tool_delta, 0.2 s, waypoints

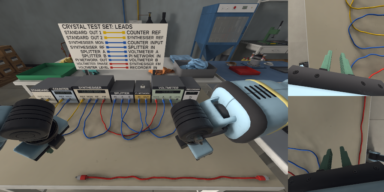R 179 366 191, 37 91 20, 29 9 -95, 24. L -327 363 187, -38 90 19, 28 -8 96, 24. Base. Head 0 37. Camera 443, 0 60 80, 100 0 0

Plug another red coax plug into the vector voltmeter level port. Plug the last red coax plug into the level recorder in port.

R509535506488501513500 L513465506512501486500 B500500500 E501500
